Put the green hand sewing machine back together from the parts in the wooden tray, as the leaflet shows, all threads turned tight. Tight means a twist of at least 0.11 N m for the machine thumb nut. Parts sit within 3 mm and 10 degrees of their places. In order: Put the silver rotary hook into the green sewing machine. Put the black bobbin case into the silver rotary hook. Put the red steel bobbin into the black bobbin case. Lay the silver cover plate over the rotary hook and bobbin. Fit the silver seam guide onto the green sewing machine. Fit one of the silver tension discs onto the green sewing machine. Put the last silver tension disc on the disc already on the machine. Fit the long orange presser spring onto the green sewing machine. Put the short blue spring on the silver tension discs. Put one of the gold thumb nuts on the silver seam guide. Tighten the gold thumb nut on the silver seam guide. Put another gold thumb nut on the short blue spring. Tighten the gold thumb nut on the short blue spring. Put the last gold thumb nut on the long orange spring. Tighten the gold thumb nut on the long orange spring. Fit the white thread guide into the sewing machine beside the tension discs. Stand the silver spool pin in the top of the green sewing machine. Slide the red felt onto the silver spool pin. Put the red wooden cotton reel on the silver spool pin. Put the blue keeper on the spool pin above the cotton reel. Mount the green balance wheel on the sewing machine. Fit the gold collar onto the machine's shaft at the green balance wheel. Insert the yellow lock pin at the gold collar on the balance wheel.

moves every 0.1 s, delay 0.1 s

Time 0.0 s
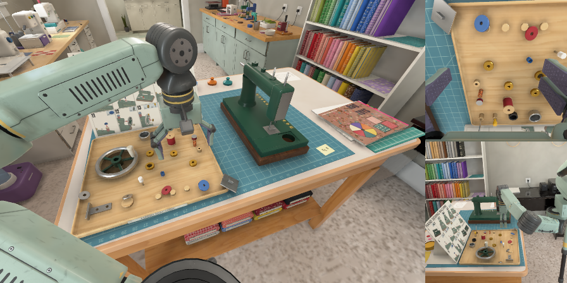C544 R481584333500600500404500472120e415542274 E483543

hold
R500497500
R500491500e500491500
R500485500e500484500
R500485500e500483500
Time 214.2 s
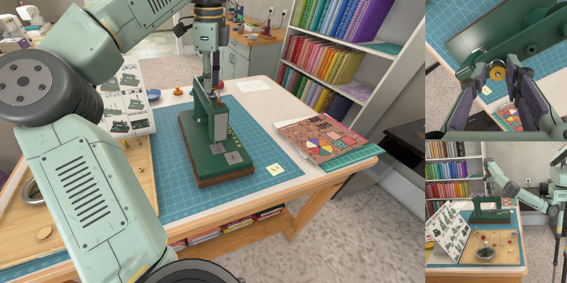C544 R500555367500600500523500597030e445531305 E483543

R513499499e507501507
R497499506
R482500509
R474501507
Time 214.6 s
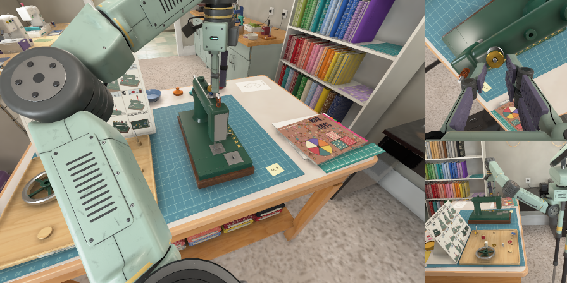C544 R500555369500600500524500597030e446532307 E483543

R477501502
R486500497
R504500494
R519500493
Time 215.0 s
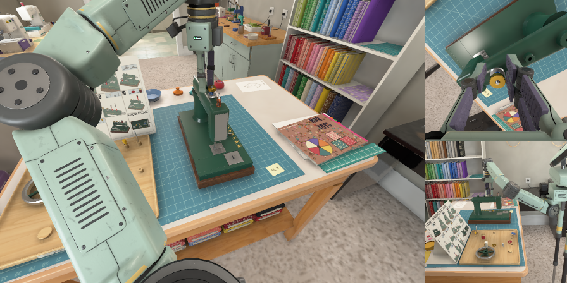C544 R495555369500600500523500597030e443532305 E483543

R528499492
R527499493
R514499499
R499500505
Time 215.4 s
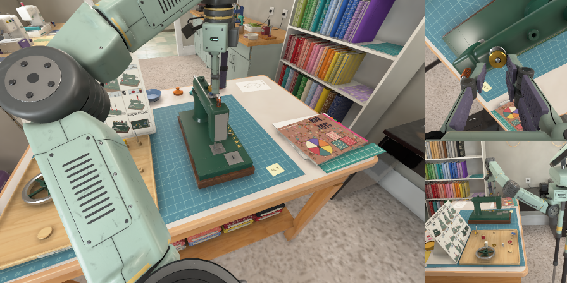C544 R504555367500600500524500597029e447531307 E483543

R483500509
R474500507
R475500503
R485501498
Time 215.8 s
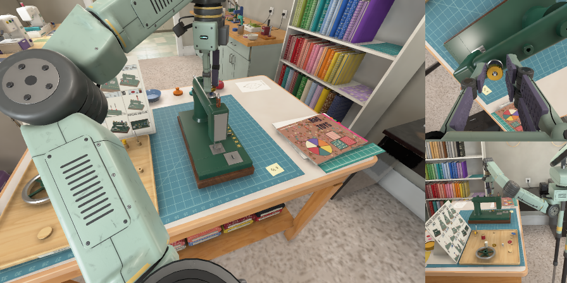C544 R495555370500600499523500597029e444532305 E483543

R504500494
R520500493
R528500492e510499507
R527499493
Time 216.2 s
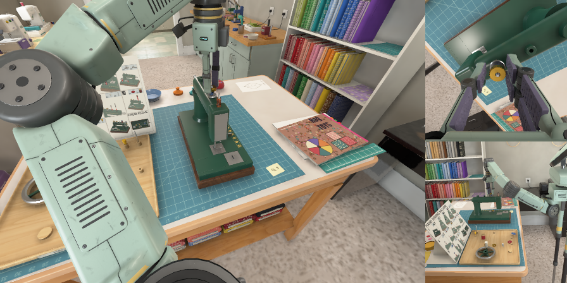C544 R500555367500600501523499597030e445531306 E483543

R514499499
R500500505
R483500509
R476500507
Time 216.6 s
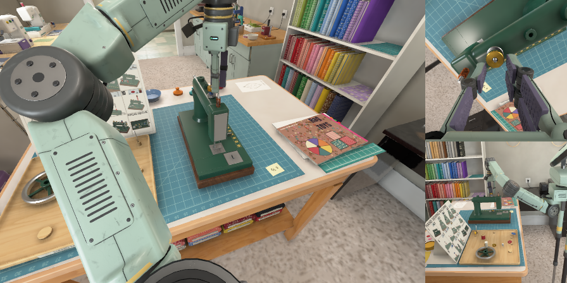C544 R501555369500600499524501597030e446531307 E483543

R487500502
R503501497
R508501496
R504500498
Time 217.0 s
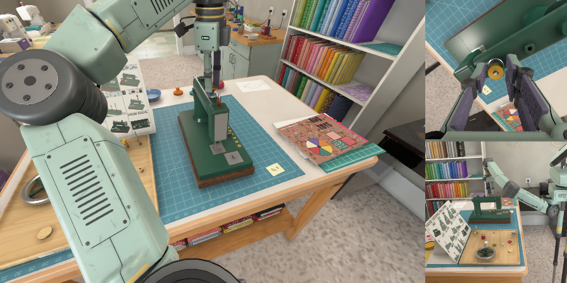C544 R499555368500600500524500597029e445531306 E483543

hold
hold
hold
hold
hold
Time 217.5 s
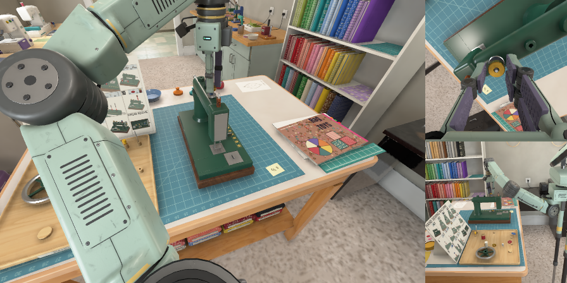C544 R499555368500600500524500597029e445531306 E483543

hold
hold
R500500500500500500485
hold
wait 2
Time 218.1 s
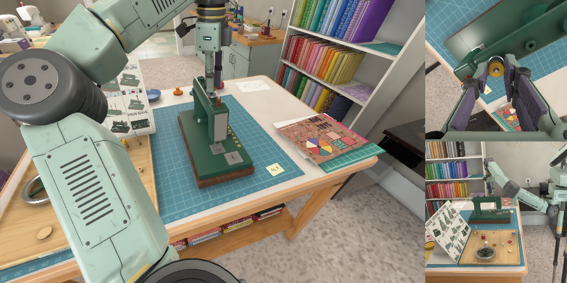C544 R499555368500600500524500597024e445531306 E483543

hold
hold
hold
hold
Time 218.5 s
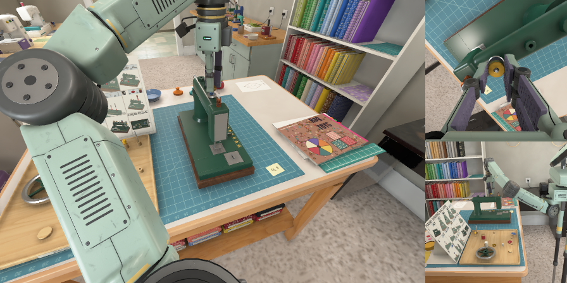C544 R499555368500600500523500597023e445531306 E483543

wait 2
R500500500500523500500
R500500500500545500500
R500500500500553500500
R500500500500549500500e500506504
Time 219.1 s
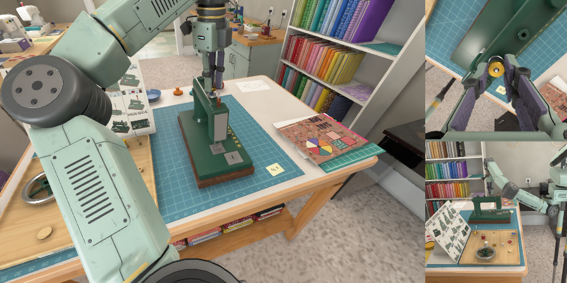C544 R499555368500600500570500572023e445535309 E483543

R500500499500530500500
R500500499500511500500
R500500500500503500500
hold
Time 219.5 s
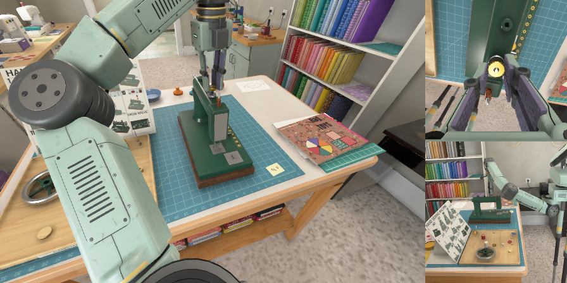C544 R499555368500600500586500551023e445535309 E483543

R500500500500501500510
R500500500500500500509
hold
hold
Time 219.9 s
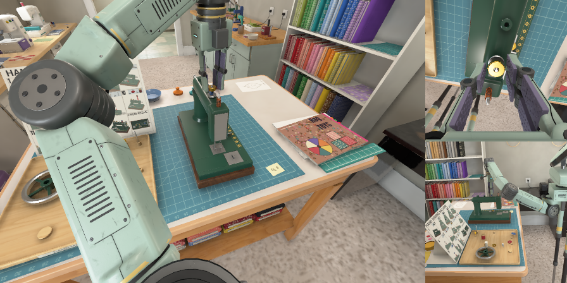C544 R499555368500600500586500551032e445536309 E483543

hold
hold
R495489498503499500506
R489479496506498499500
R479484493509495498500
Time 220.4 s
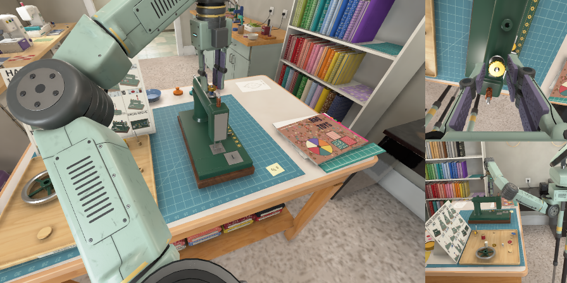C544 R497552368500600503586498552035e443533306 E483543

R468496491513492497500
R461504489514490496500
R459507488512489495500
R457511487510488495500
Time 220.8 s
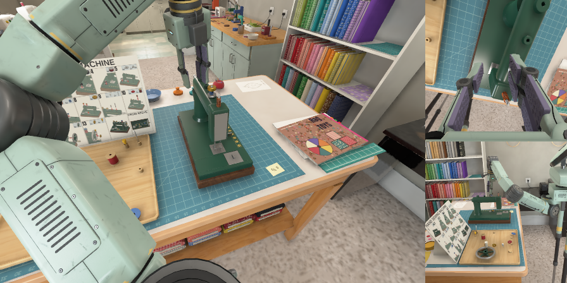C544 R483550364504597522578483560038e426538290 E483543

R454514486507487495500
R452516485504487495500
R452518485502487495500e476525467
R453520485500487495500e481522468
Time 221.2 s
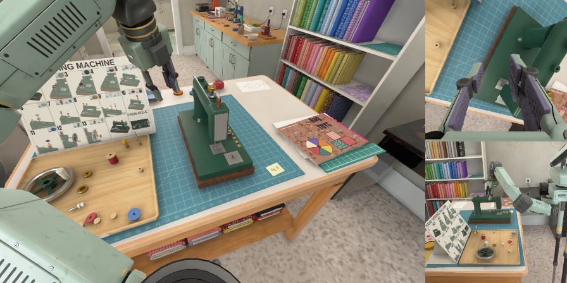C544 R462557358506594533563471572038e412548273 E483543

R454521485498487495500e487509461
R455521485498487495500e490507462
R456522485498488496500
R457525486497488496500
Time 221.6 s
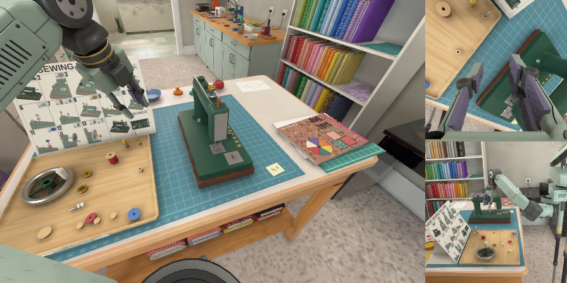C544 R442566351507594533545468583038e407554258 E483543

R456528486495488496500
R458529486494489496500
R460532487492489497500e499501481
R461534487490489498500e501496485
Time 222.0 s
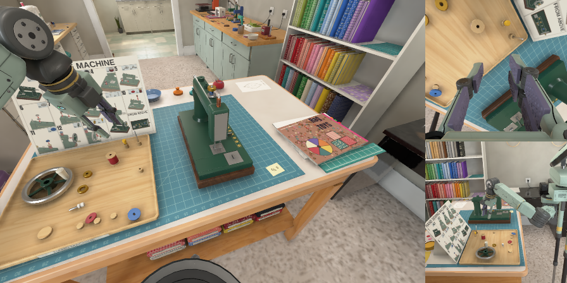C544 R423579346508596527527472592038e405559248 E483543

R463535487489490498500e500501493
R465536488488492499500e498508502
R466537488487492500500e500500504
R473532490489493500500e502491504
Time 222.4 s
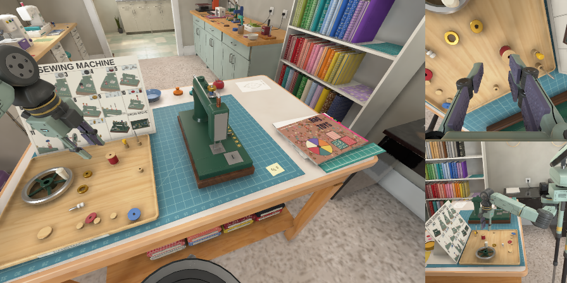C544 R407595340508599510513489598038e404560248 E483543

R479524492491494500500e502492505
R489512496495497501500e501497504
Re500500503
R500500500
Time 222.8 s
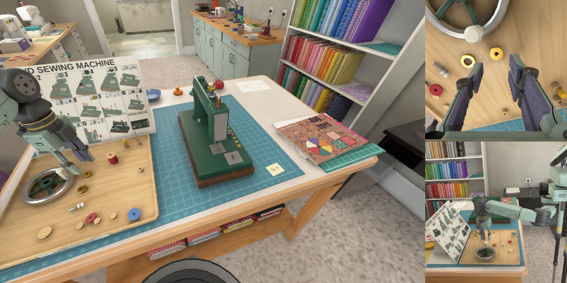C544 R399603337507600500506500600038e405558249 E483543

R501500501500500500500
hold
R500501500
R500507500500503500500
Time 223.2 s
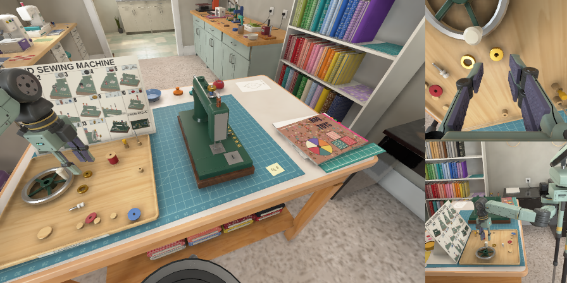C544 R399603338507600499506500600038e405558249 E483543

R499515501500506500500
R499518501
R500516500500502500500
R500513500
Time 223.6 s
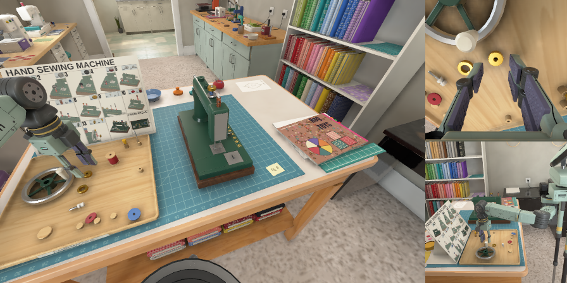C544 R399610338507600499512500599038e404562249 E483543

R500511500
R500507500
hold
hold
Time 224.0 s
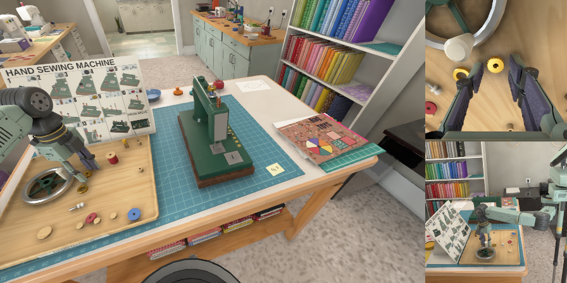C544 R399613338507600499512500599038e404563249 E483543

R500499500500500500482
hold
R500500500
hold
hold
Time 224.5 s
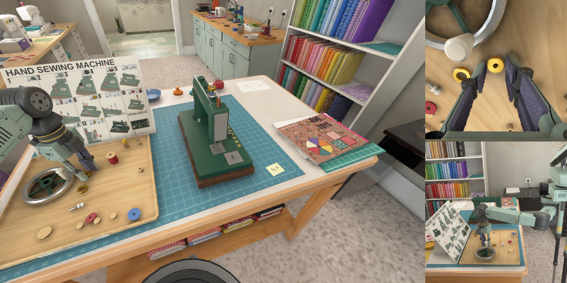C544 R399613338507600499512500599024e404563249 E483543

hold
hold
hold
hold
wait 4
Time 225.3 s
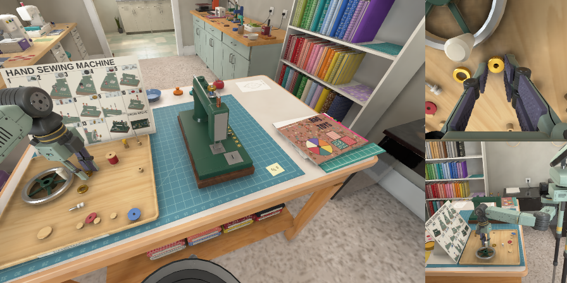C544 R399613338507600499512500599024e404563249 E483543

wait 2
R503486500
R509472501
R523468504500501499500
R536469506500503498500
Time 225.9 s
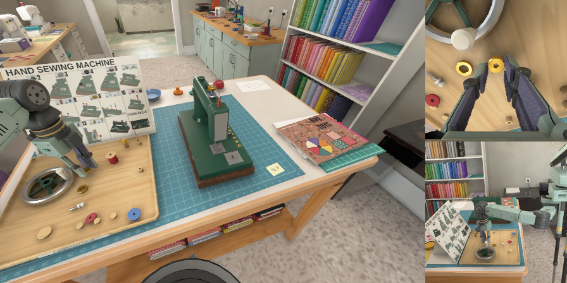C544 R402605338507600499513500599024e405558250 E483543

R543472507500504499500
R545473508500503499500
R545473507500503499500
R545473507501504499500
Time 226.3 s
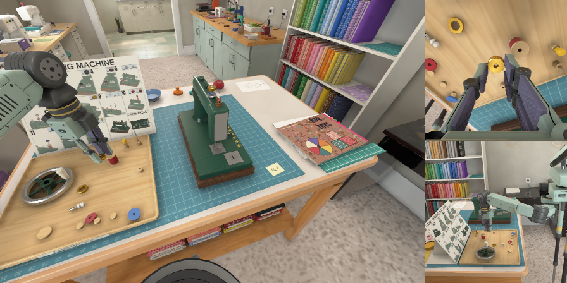C544 R421593341508600499517499598024e407551254 E483543

R545472508501504499500
R543472508500503499500e508486518
R543472507501503499500
R544471508502504498500
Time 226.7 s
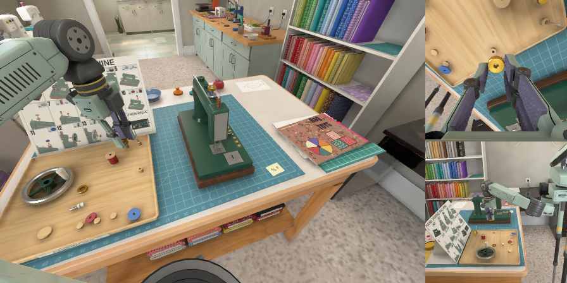C544 R441580344509600500523498597024e411543262 E483543

R544471508502504497500
R544472508503503497500
R544473508504503496500
R546473508504504495500e510492519
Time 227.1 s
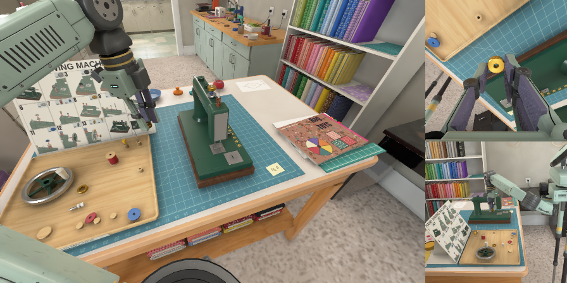C544 R460568347512599503528493596024e417536269 E483543

R546474508504504496500e509500528
R545475508503504497500e512498529
R546475508501504498500e519490530
R546475507499503501500e525490536
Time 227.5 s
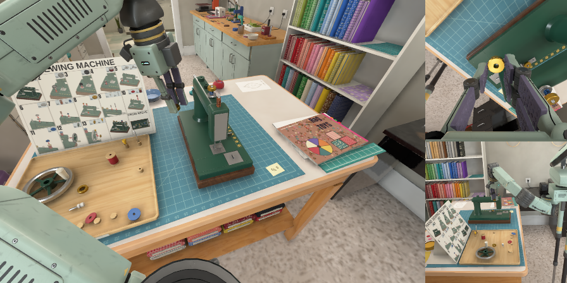C544 R480556350517598507533487594024e423534281 E483543

R547476507497503504500e534486540
R545481507495504507500e540485540
R535493505495503507500e533494535
R523505504496502505500e521501524
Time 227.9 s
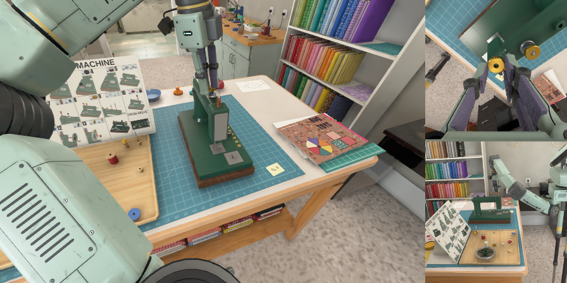C544 R500547353510599500539496592024e439529298 E483543

R511507502
hold
R500499499500500500500
hold
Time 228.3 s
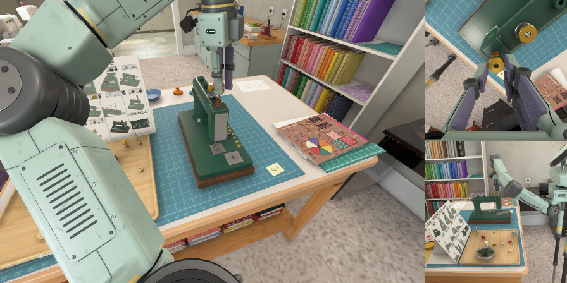C544 R505549354507600498540499592024e441529301 E483543

hold
R500502500
R500503500
R500503501
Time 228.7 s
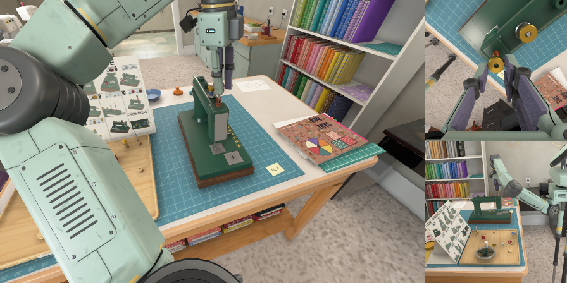C544 R505549353507600497540500592024e441530301 E483543

R500503501
R500503500
R500503500
R500502500
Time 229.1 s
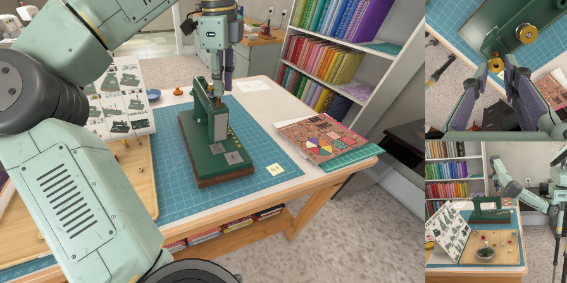C544 R505551354507600497540500592024e441530301 E483543

hold
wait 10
R500502500
R500504500
R500503500
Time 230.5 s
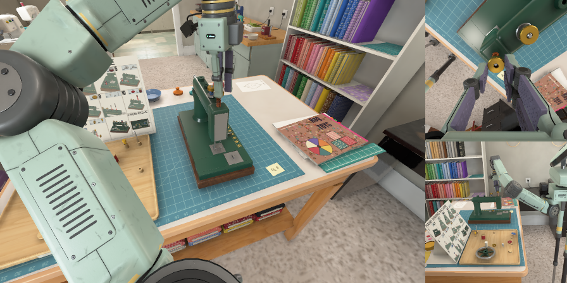C544 R505552354507600497540500592024e440531301 E483543

R500501500
hold
hold
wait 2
R500500500500500500510
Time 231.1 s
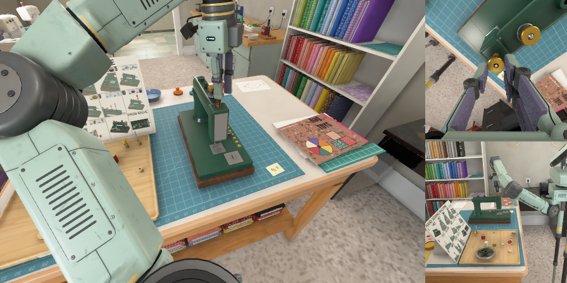C544 R505552354507600497540500592024e440531301 E483543

R500500500500500500505
hold
hold
hold
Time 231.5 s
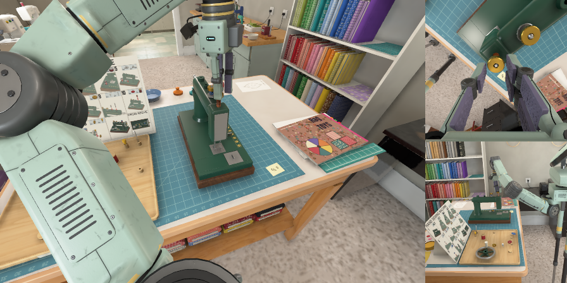C544 R505552354507600497540500592029e440531301 E483543

hold
R498503501501500503500
R496505502503500507500
R497503502
R499501501501500502500
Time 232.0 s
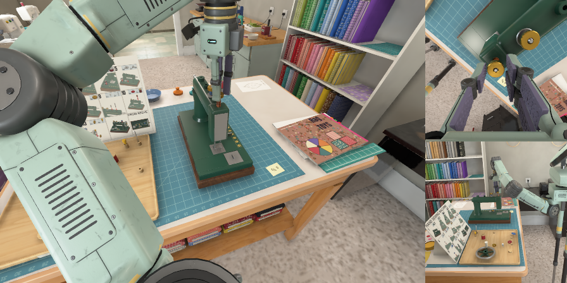C544 R503553354501600500540500592029e441529300 E483543

hold
hold
R489500502
R481500504
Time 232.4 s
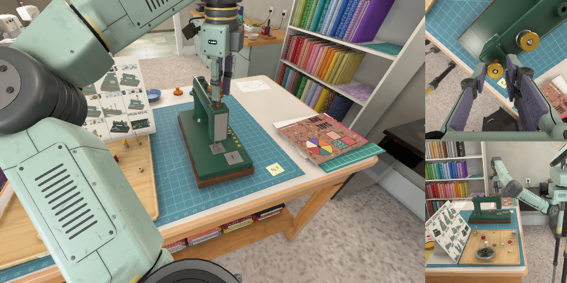C544 R502554355500600500540500592029e440529300 E483543

R494500499
R515500492
R525499488
R524499490
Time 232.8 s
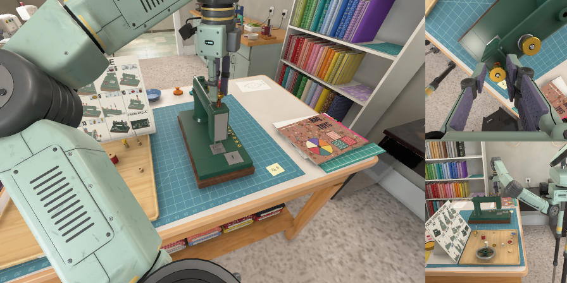C544 R504554353500600501540500592030e441529300 E483543

R513500498
R499500507
R484500512
R475500512
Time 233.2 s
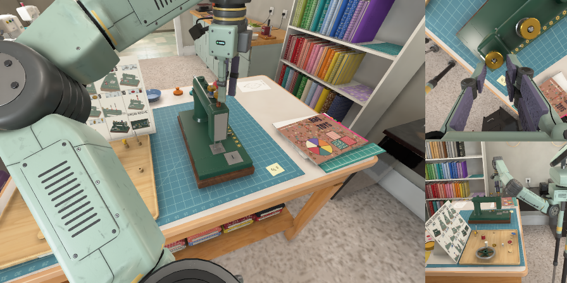C544 R505554354500600500540500592030e442528301 E483543

R477500507e490508497
R486500501
R503500494
R518500490
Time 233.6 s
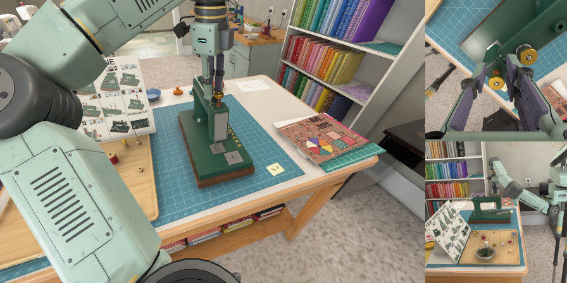C544 R500553355500600500540500592029e439530299 E483543

R525500489
R524500490
R512500498
R498500507
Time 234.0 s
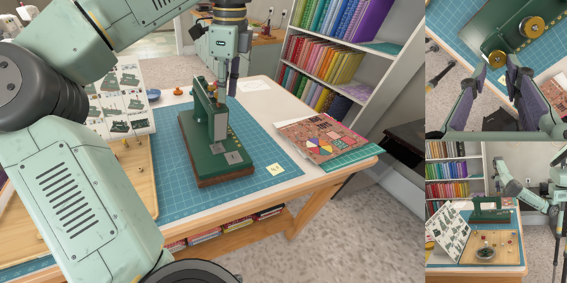C544 R508553352500600500540500592029e442528301 E483543

R484500512
R476500512
R477500508
R485500501
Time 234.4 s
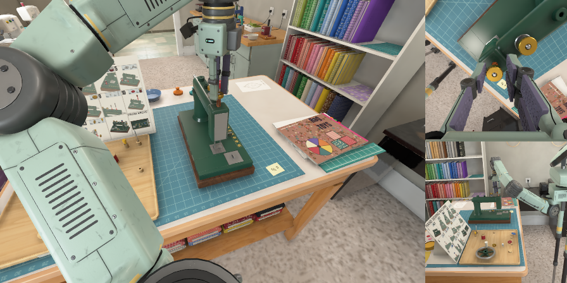C544 R500553356500600500540500592029e440530300 E483543

R502500493
R517500490
R525500489
R525499490
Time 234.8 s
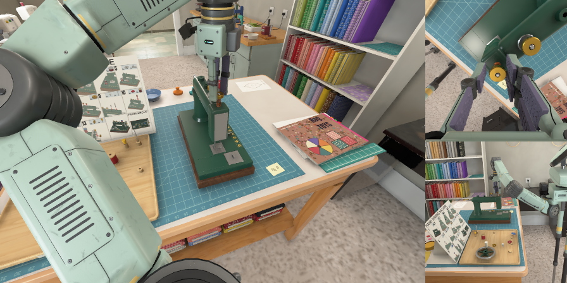C544 R505554353500600501540500592029e441528299 E483543

R512499498
R498500507
R484501512
R476500512e491508500
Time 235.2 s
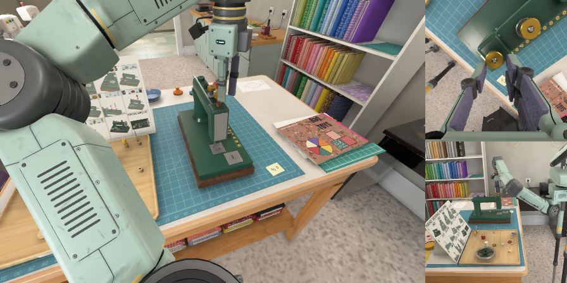C544 R505553354500600500540500592030e442528301 E483543

R477500508
R485501501
R502500493
R518499490
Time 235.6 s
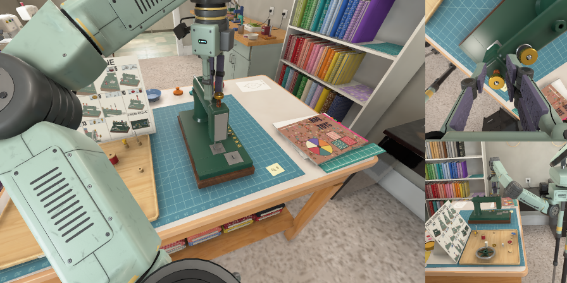C544 R499554355500600500540500592030e439530299 E483543

R525499489
R523500490
R512500498
R498500507
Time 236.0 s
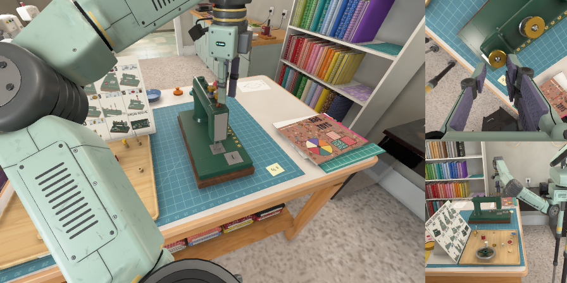C544 R508554352500600500540500592029e442528301 E483543

R484500512
R476500512
R477500508
R485500501
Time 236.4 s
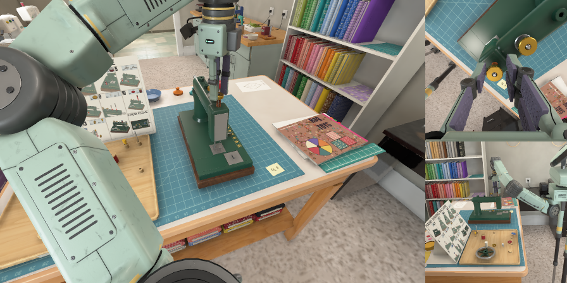C544 R500554356500600500540500592029e440530300 E483543

R502500494
R518500490
R525500488
R524500489
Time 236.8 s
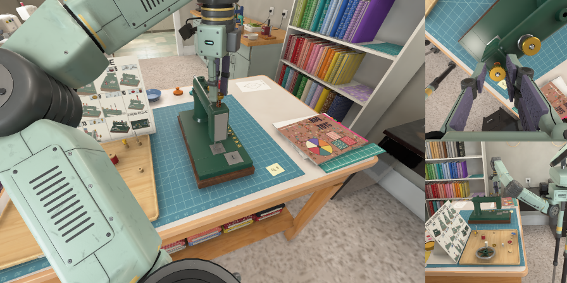C544 R505554353500600501540500592030e441528299 E483543

R512499498e507500507
R498499508
R485500513
R476501511
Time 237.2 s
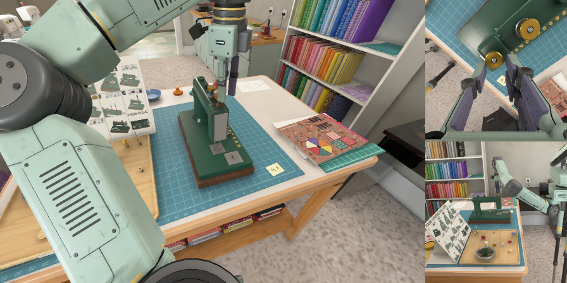C544 R505553354500600500540500592031e442529301 E483543

R477501508
R485501501
R502500493
R518499490
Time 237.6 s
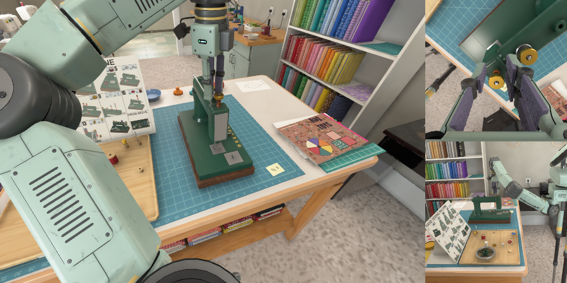C544 R499554355500600500540500592030e439530299 E483543

R526499488
R524499489
R512500498
R499500507
